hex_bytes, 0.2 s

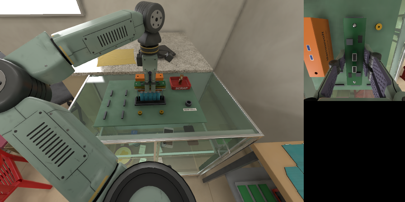R -8 315 397, 0 100 0, 4 0 -100, 33. Base. Head -3 47. Camera 432, 0 73 69, 100 0 0

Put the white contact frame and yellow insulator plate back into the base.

80180083C800800800C38800800800800800
